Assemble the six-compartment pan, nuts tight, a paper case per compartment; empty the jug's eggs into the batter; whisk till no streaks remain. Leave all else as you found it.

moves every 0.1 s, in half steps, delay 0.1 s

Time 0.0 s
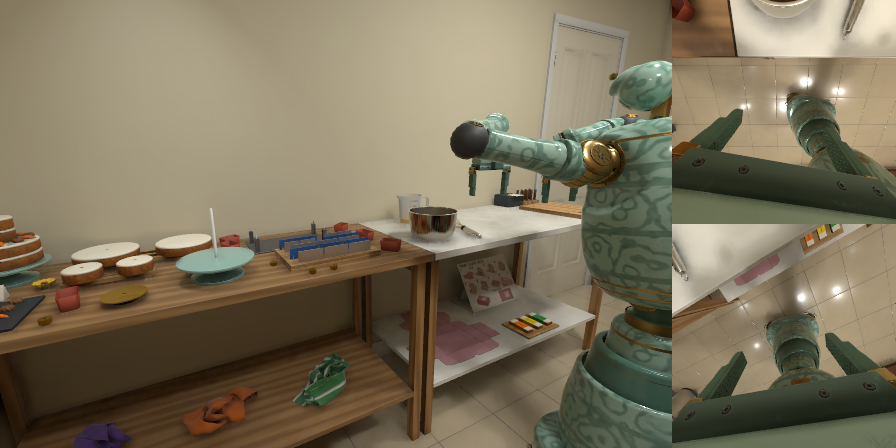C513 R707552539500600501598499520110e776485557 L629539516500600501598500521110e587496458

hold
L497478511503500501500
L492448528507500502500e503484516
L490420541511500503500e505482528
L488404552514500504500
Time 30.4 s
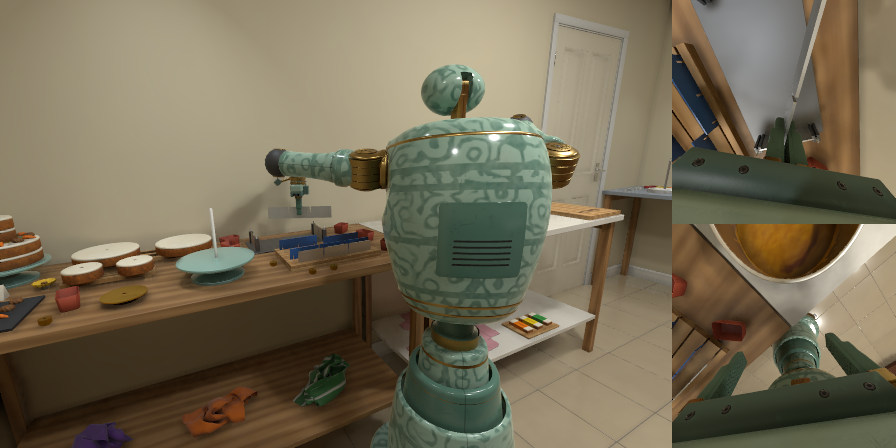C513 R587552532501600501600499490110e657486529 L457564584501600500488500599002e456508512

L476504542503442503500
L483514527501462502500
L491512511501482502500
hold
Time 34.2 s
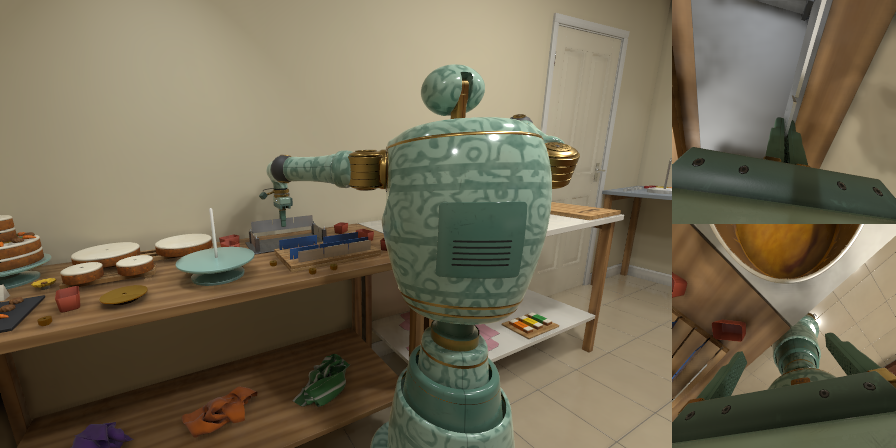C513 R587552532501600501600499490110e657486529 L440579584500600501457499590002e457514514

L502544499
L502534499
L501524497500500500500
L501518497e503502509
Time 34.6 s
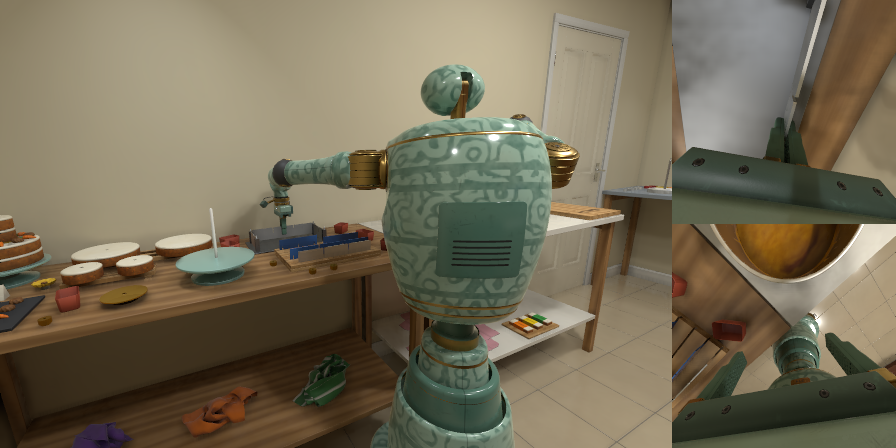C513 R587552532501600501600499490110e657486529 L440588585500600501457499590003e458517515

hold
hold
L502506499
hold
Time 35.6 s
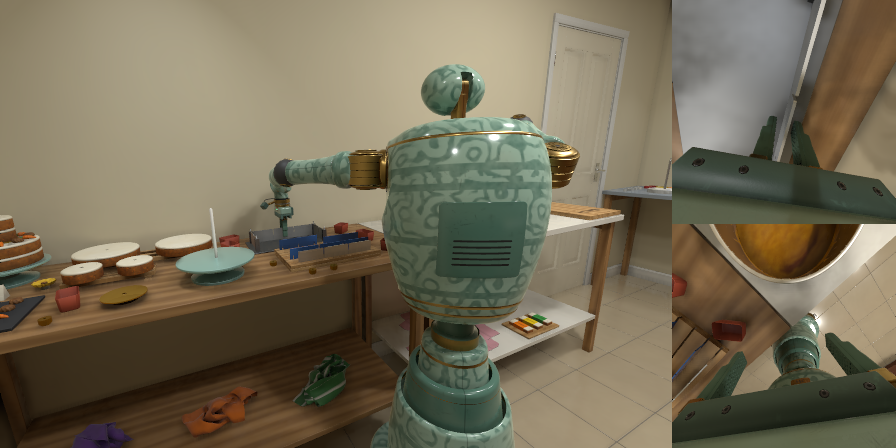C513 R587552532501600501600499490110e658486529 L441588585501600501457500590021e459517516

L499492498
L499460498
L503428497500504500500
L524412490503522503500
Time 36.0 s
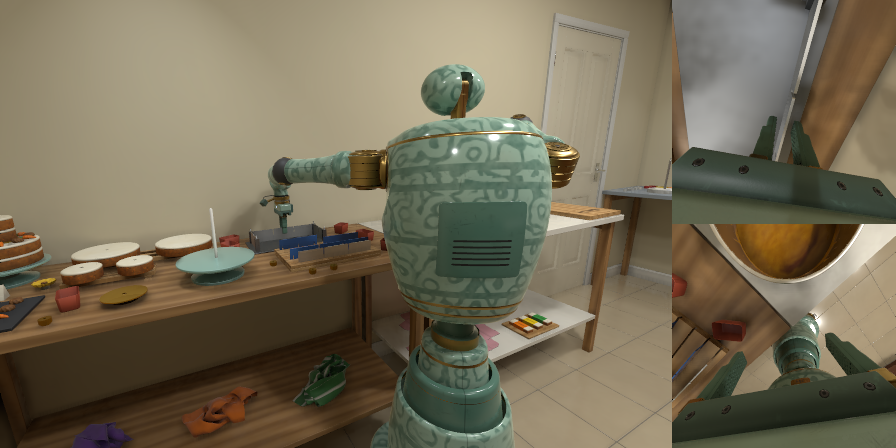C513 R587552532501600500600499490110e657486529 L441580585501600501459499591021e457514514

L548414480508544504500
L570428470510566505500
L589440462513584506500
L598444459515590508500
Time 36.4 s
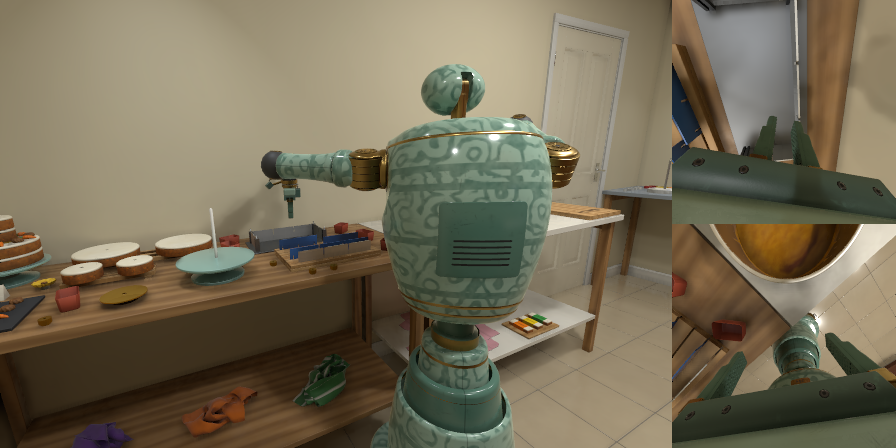C513 R587552532501600500600499490110e658486529 L455564579498599510505490599021e450510501

L600444459513590508500
L601446460513592508500
L601446460512592511500
L600444459512592517500
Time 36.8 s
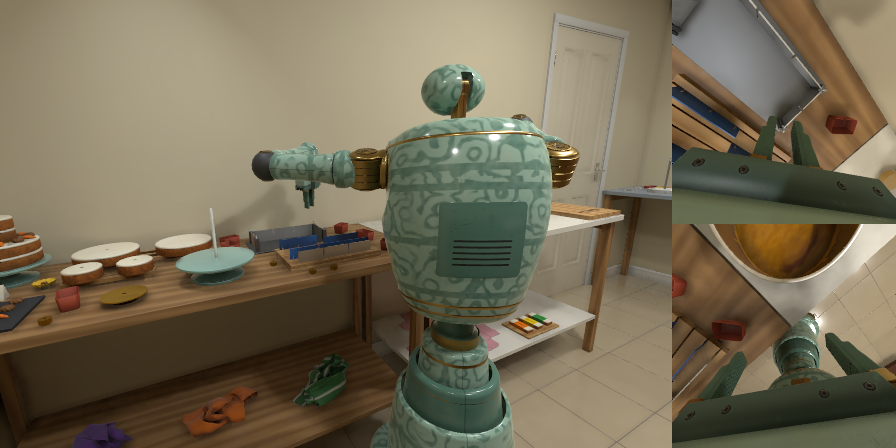C513 R587552532501600500600499490110e658486529 L477552570500598522567484572021e447509493

L600444459514590523500
L601444460514590525500
Re499500498 L601446460514588525500e508476516
L593450463514582523500
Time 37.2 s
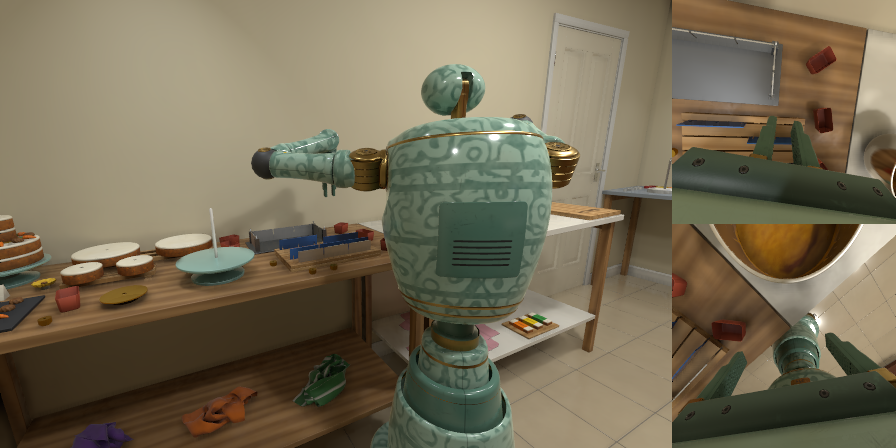C513 R587552532501600500600499490110e657486529 L498540561500594534599496513021e447506494

L584454466511572522500
L565466472509556516500
L544476481506540511500
L524488490502522506500
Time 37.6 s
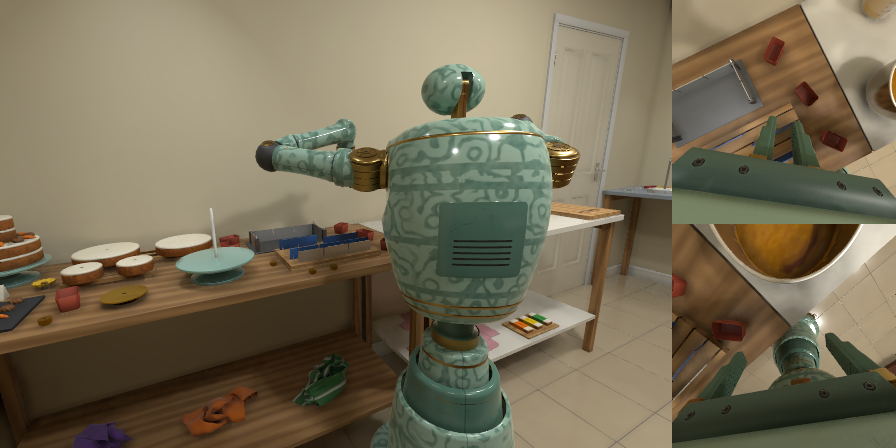C513 R587552532501600501600499490110e657485529 L512532555503591540595510471021e450502499

hold
hold
hold
B500500501
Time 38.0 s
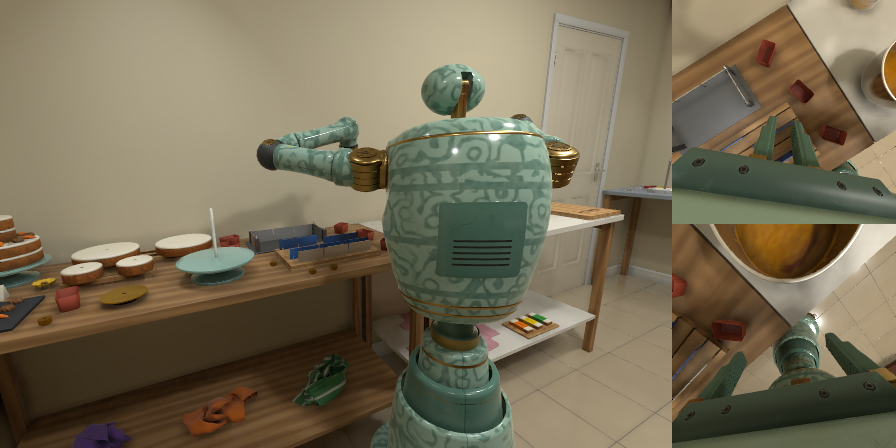C513 R587552532501600501600499490110e657485529 L513532555504591540594510468021e450502500

B499502508
B498505520
B497508534
B496511547
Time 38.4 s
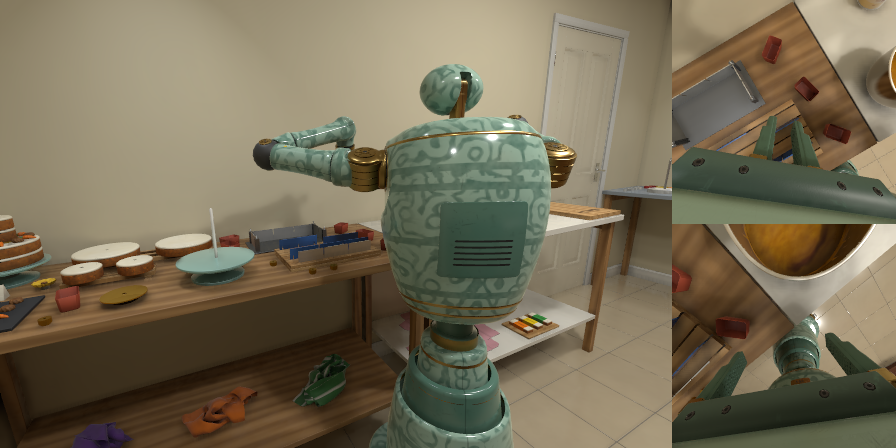C513 R580552531500600501600500496110e651486533 L505532551501591540596510473021e445502491

B495513558
B493514566
B493516571
B493517573
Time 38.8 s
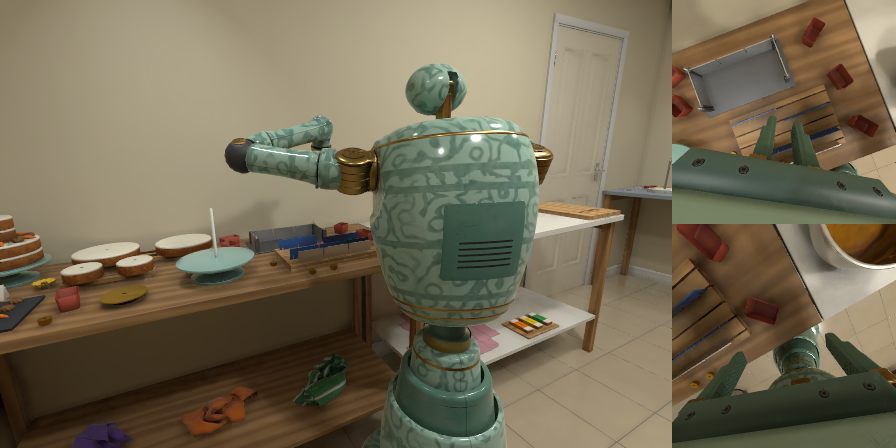C513 R557552527500600501599499516110e625486543 L479532532494591540599510492021e432502462

B493516571
B493514566
B494513557
B496511547
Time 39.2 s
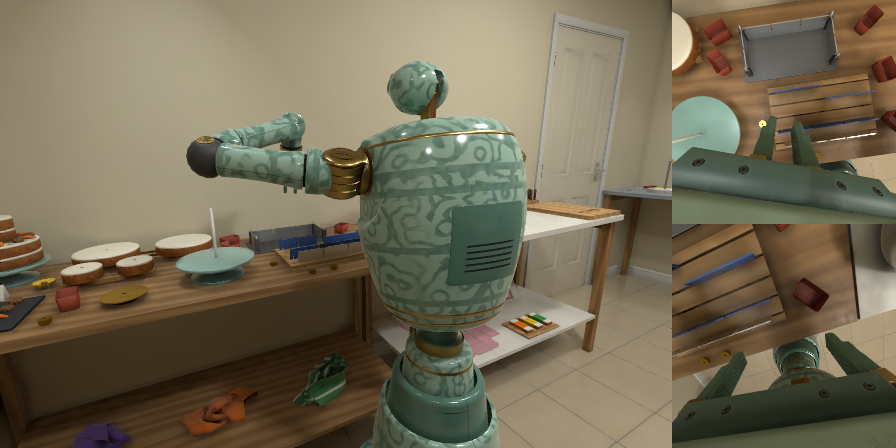C513 R534552518501600501594499535110e598485547 L457532507486591538599510513021e425502429

B497508535
B498505521
B499502509
B500502510
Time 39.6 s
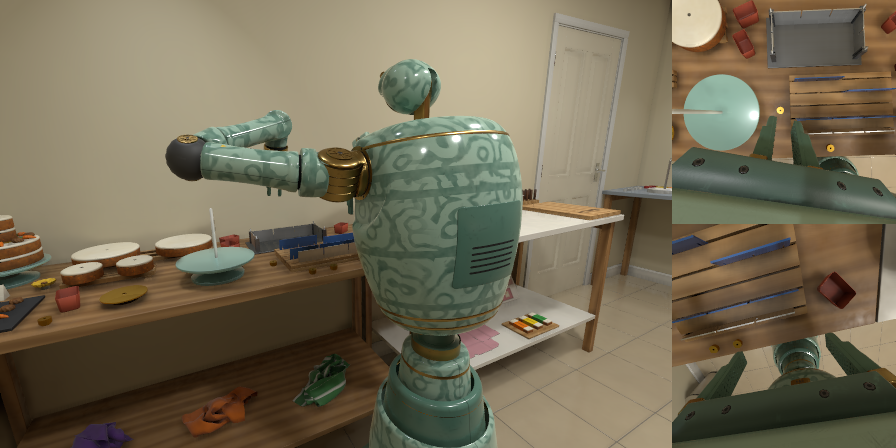C513 R526552514501600501591499542110e588485548 L450532497483591537598510520021e424502417

B501505522
B502509537
B502513550
B502515560
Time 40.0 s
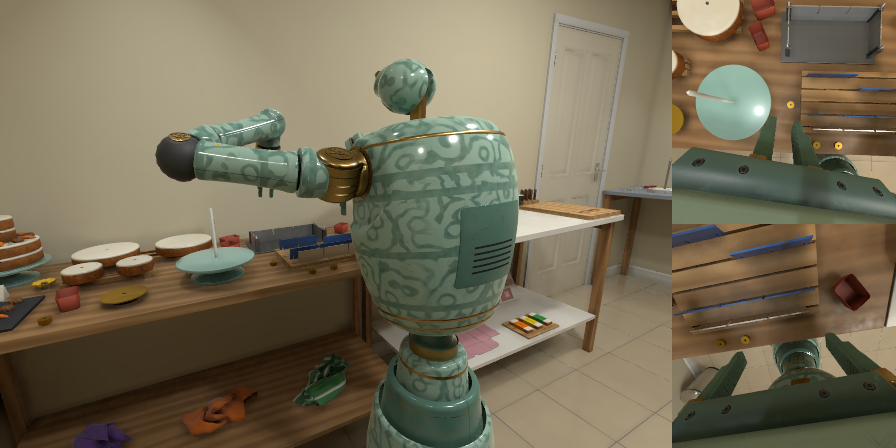C513 R514552509500600501586499551110e573486549 L441532484479591535595510530021e423502402

B502516566
B502517570
L502498499 B502518572
B502517569
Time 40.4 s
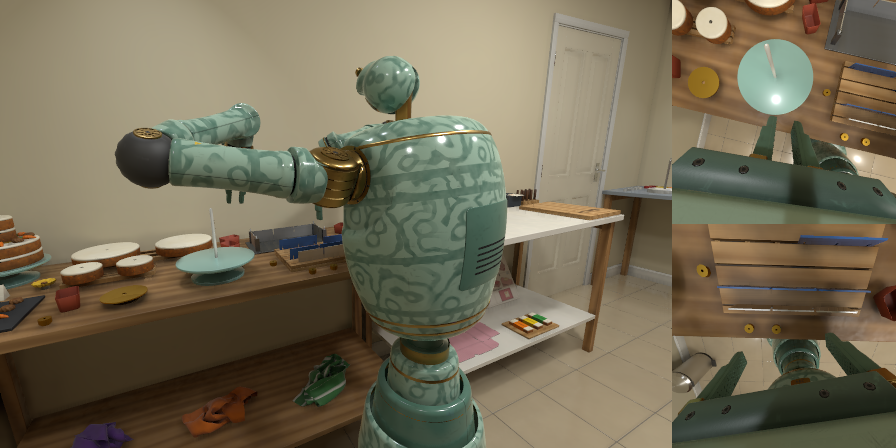C513 R490552492500600501571499570110e541486545 L425532450472591529585510551021e426502370

B502515564
B501513555
B501511544
B501508532
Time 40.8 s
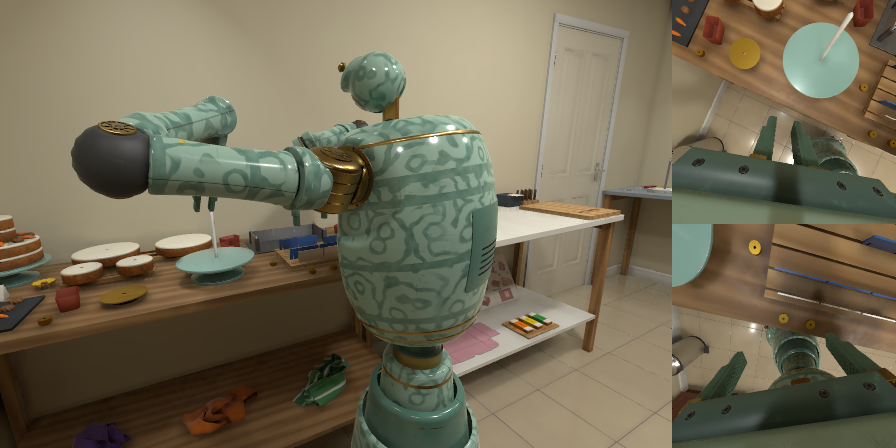C513 R478552479500600501560499580110e517485538 L419531428468591525577510563021e434502346

B501504518
hold
hold
hold
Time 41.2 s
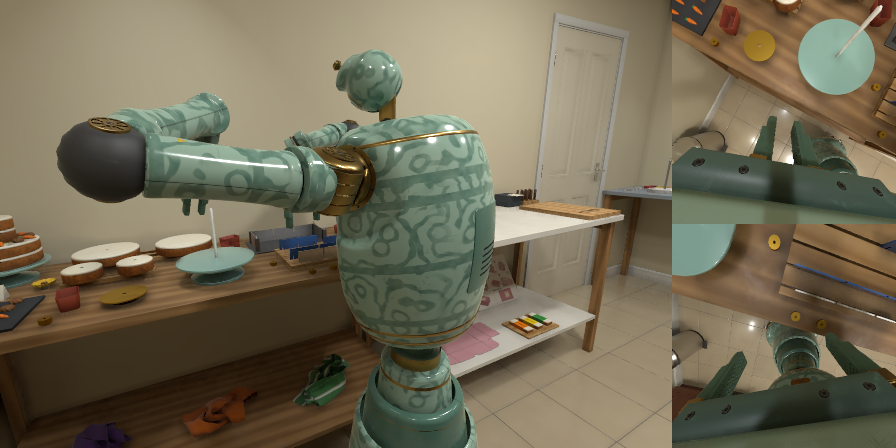C513 R476552476500600501558499582110e513485536 L419531424467591523575510566021e436502341

hold
hold
hold
hold
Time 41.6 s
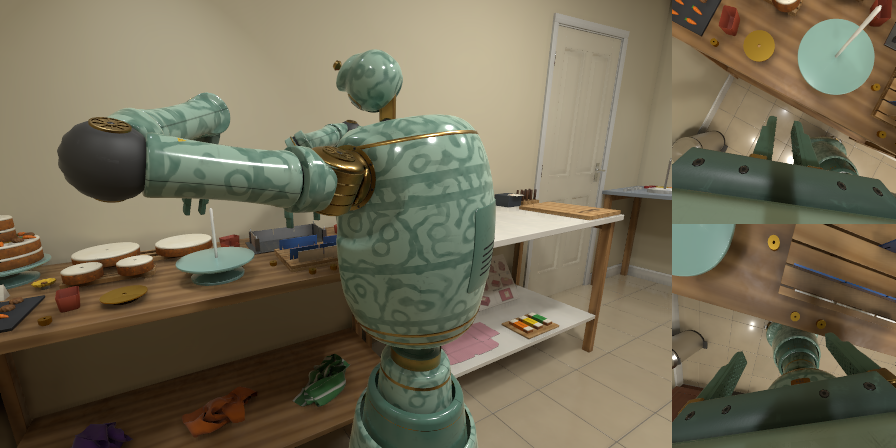C513 R476552476500600501558499582110e513485536 L419531424467591523575510566021e435502341

R512508517500484500460
R524518534500468500460
R535524548500456500460
R540528556500448500460
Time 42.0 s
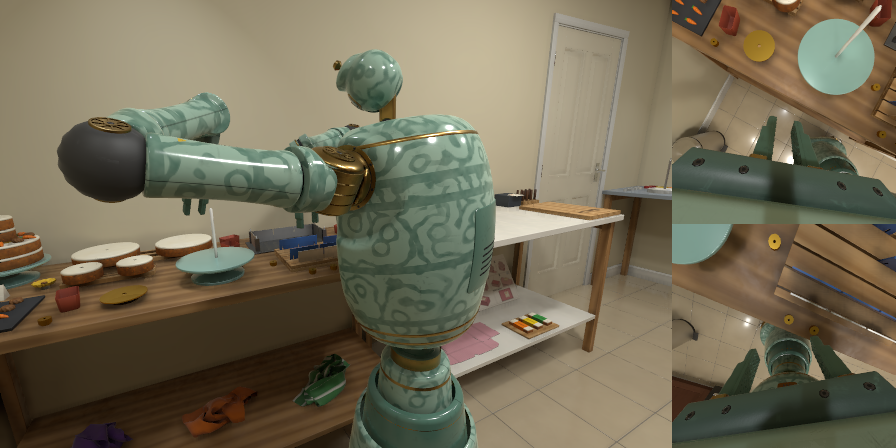C513 R480556482500600501540499592062e517491543 L419531424467591523575510566021e435502341

R541530560500444500464
R541532560500444500500
R543532560500444500500
R543530560500444500500e564558542
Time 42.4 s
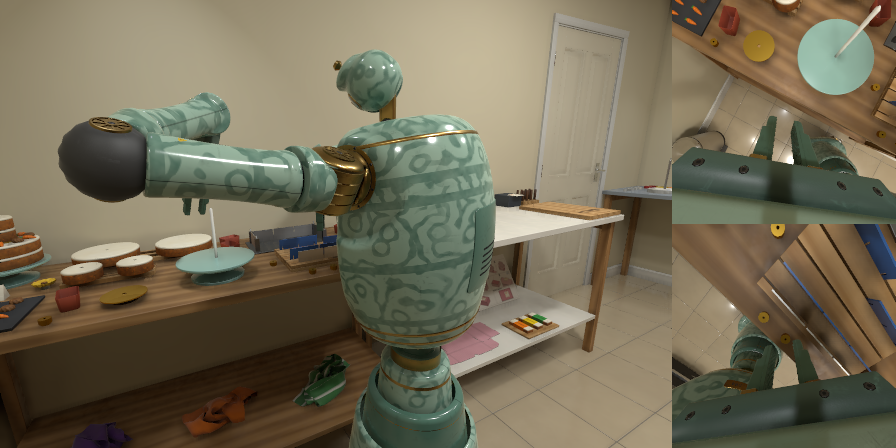C513 R489563496500600500498500600026e530502555 L419531424467591523575510566021e436502341

R540530558500444500500
R539532554502448499500
R531534542502462499500
R519532525502476499500
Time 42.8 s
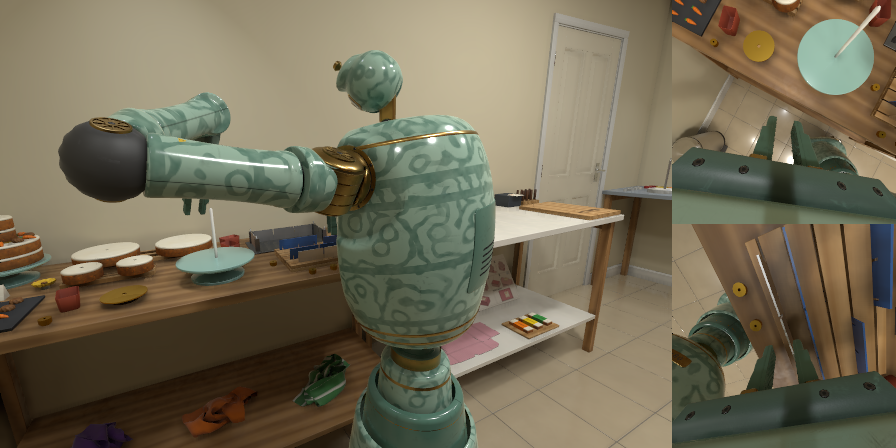C513 R498570507500600500462500592026e544513562 L419531424467591523575510566021e435502341

R508520512
R501506504500498500500
R500500500500500500500
hold
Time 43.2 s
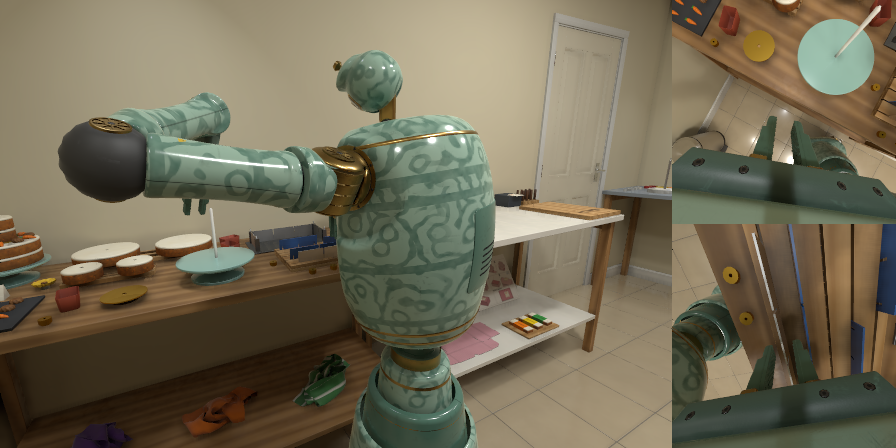C513 R499573509500600500457500590026e547515562 L419531424467591523575510566021e435502341

hold
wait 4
R501524497
R501546496502502499500
R501550496
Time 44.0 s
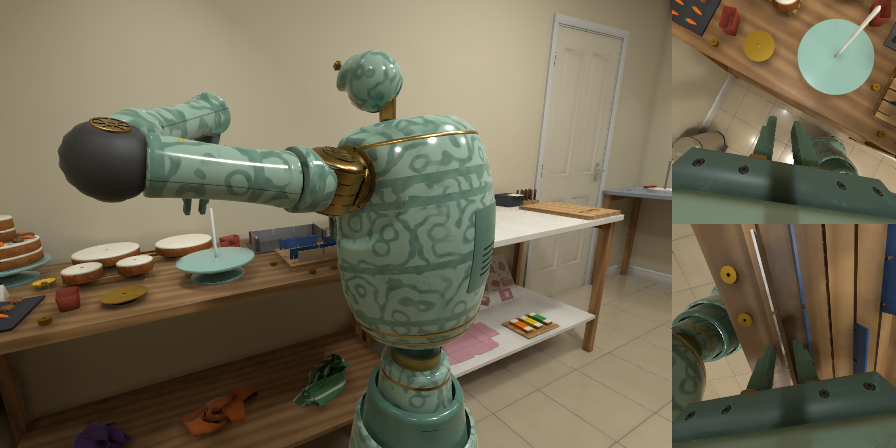C513 R499578508501600501457500590026e546519562 L419531424467591523575510566021e435502341

R501544497
R502542499
R501538502
R500522500
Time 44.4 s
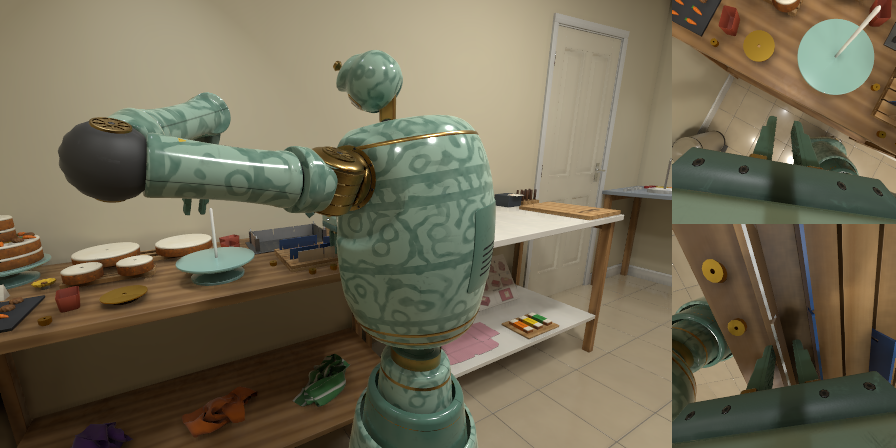C513 R499587508501600501458499591026e546525561 L419531424467591523575510566021e435502341

hold
hold
R502498499500500500474
hold
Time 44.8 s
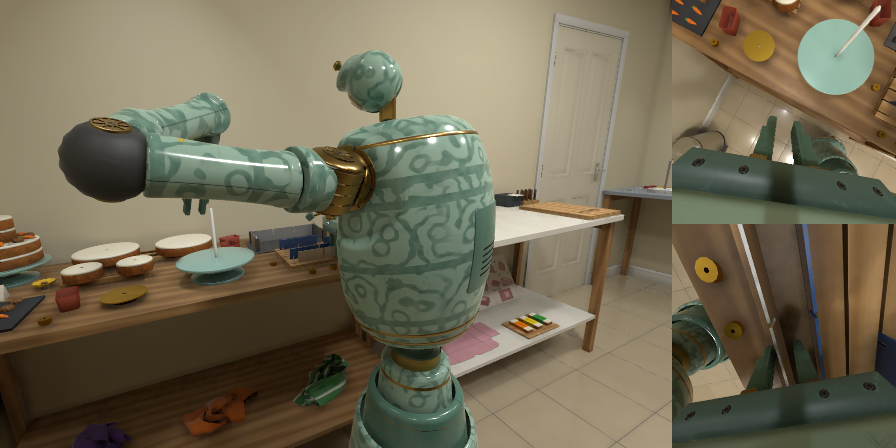C513 R499588508501600501458499591026e546526561 L419531424467591523575510566021e435502341

hold
hold
hold
hold
R500474500
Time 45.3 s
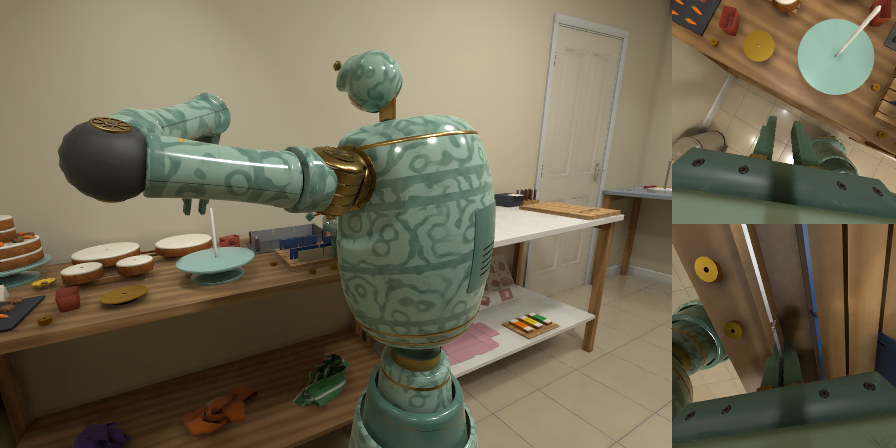C513 R499588508501600501458499591003e546526561 L419531424467591523575510566021e435502341

R500446500
R497418505
R491406518
R469428552500500500500
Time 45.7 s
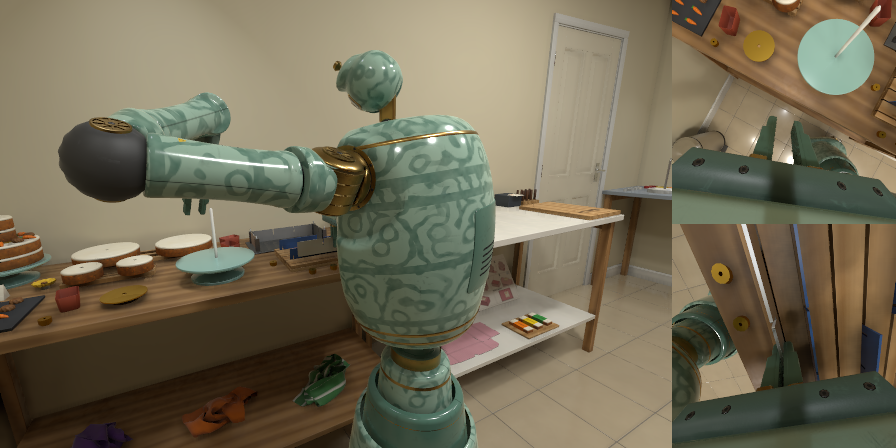C513 R498575509500600501458499591003e546514562 L419531424467591523575510566021e435502341

R449460587
R438480605e516508505
R436488607501500502500
R436490607
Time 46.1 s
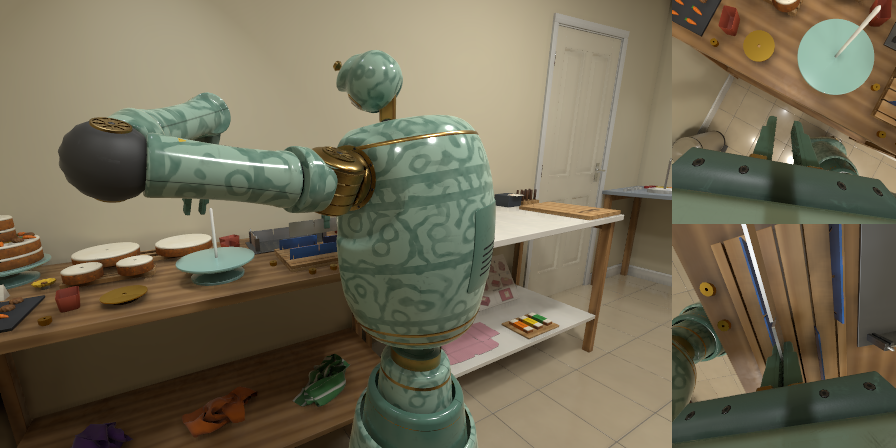C513 R487567528501600500458500591003e549514563 L419532424467591523575510566021e435502341

R438490607
R437492609
R438494605
R450504584
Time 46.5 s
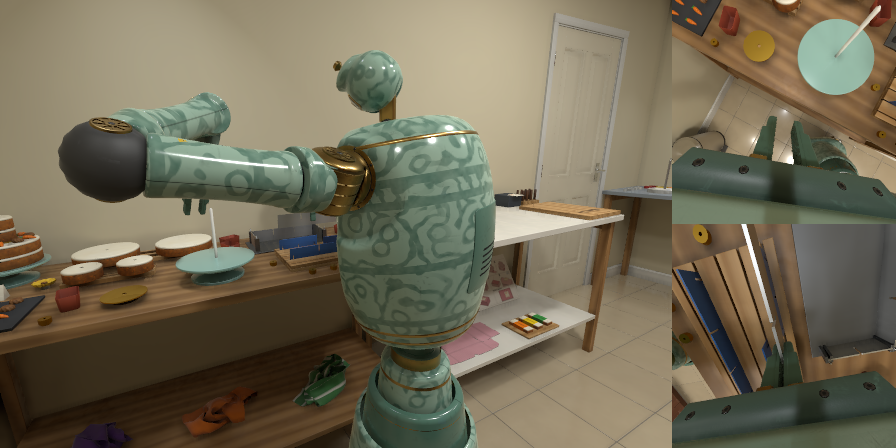C513 R473565551501600500458501591003e543515561 L419531424467591523575510566021e435502341

R465514560
R483510531503498501500
hold
hold
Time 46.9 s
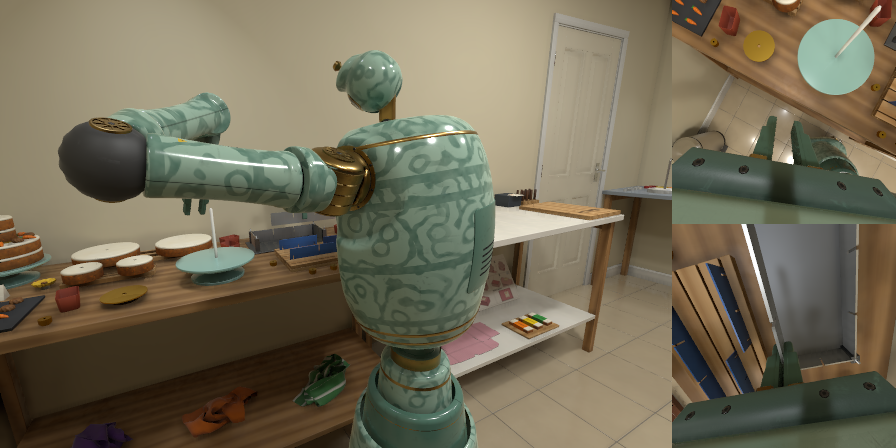C513 R467567562501600500457500590003e538516559 L419531424467591523575510566021e435502341

R502500499
hold
hold
hold
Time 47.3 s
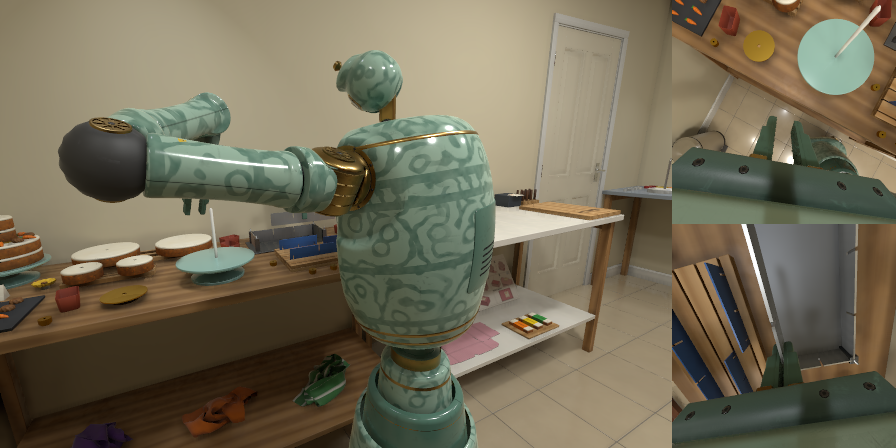C513 R467567562501600501457500590003e539516560 L419531424467591523575510566021e435502341

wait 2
R470506485500502500500
R440514471
R437524470500502500500
R452528476
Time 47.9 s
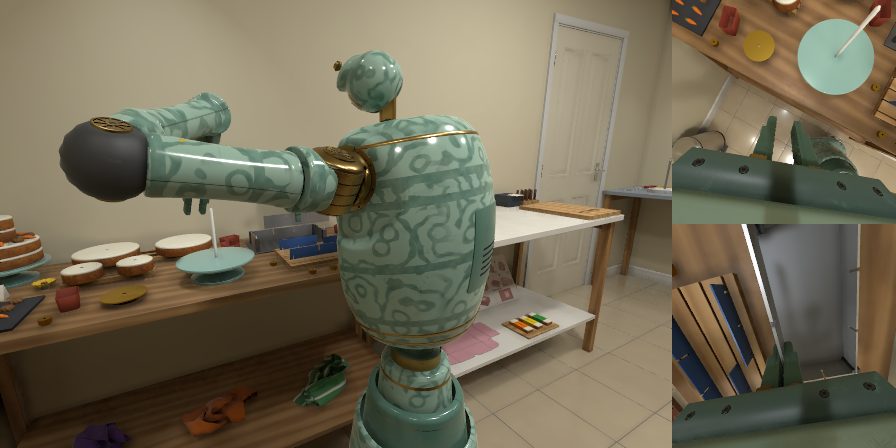C513 R456571558501600500458500591003e529518555 L418532424467591523575510566021e435502341

R477516487
R494504494
hold
hold
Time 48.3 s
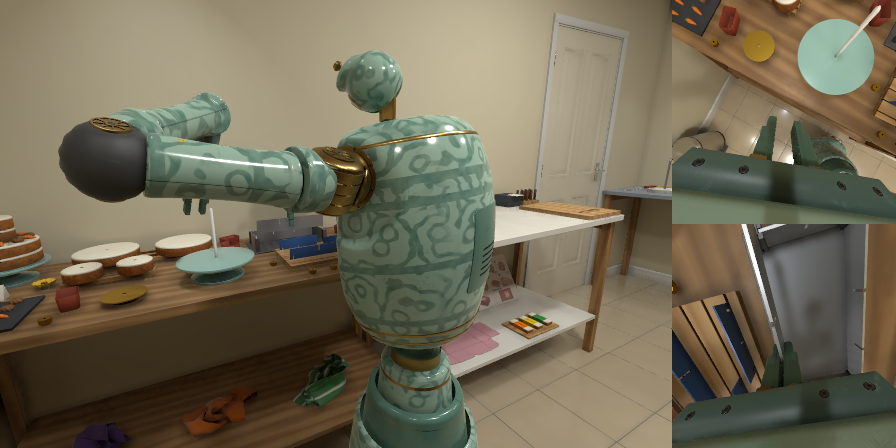C513 R454572556501600501458500591003e526519553 L419531424467591523575510566021e435502341

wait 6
R502496499
hold
hold
hold
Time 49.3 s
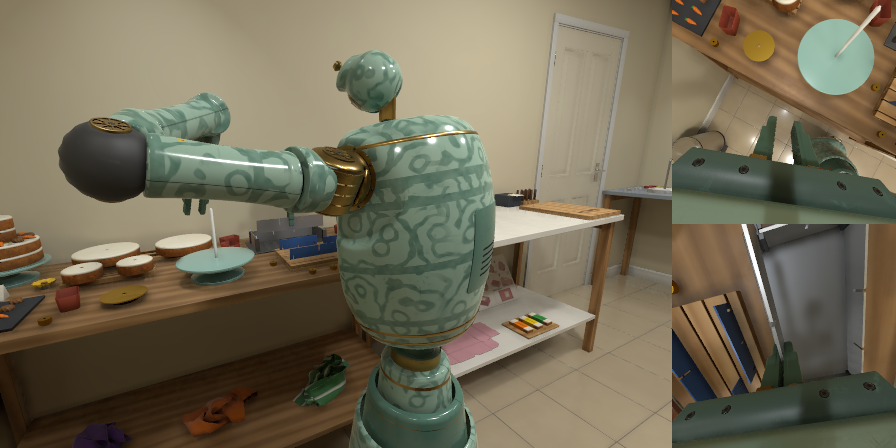C513 R454572556501600501458500591003e526519553 L419531424467591523575510566021e435502341

R500504500
R499510503
R501514502
R500516500
R502516499
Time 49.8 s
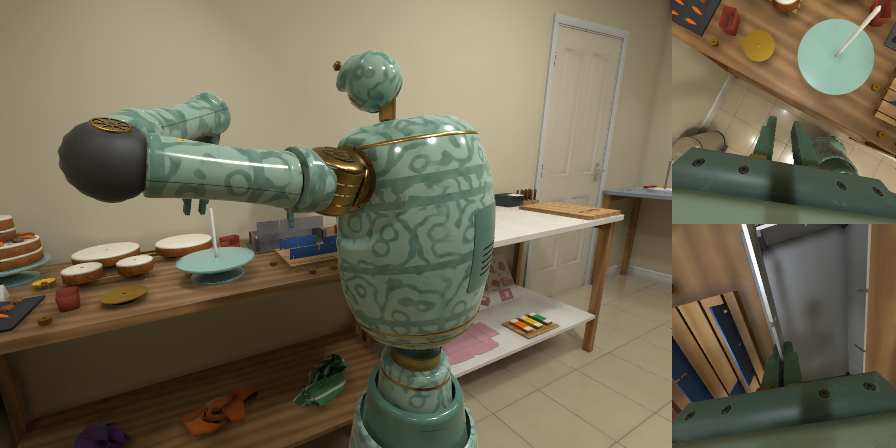C513 R454575557501600500458500591003e526521553 L419531424467591523575510566021e435502341

R502514499
R500510500
R497506499500498500500
R503506501
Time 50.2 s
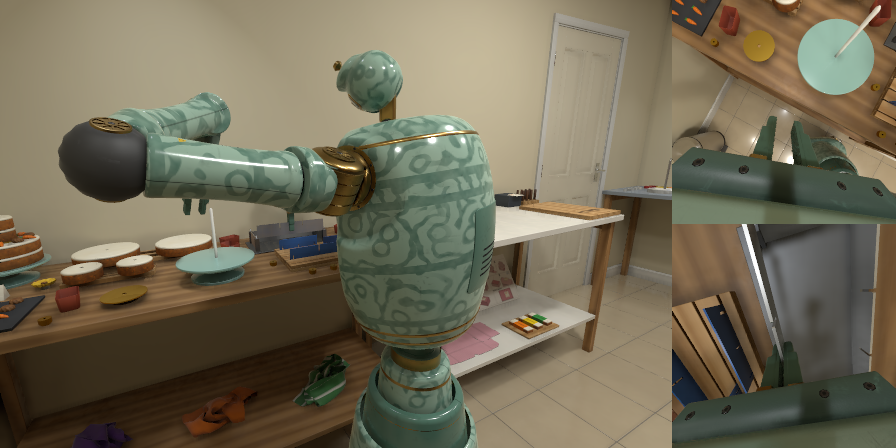C513 R454578557500600500458500591003e526522553 L419531424467591523575510566021e435502341

hold
R504506501
R503508501
hold
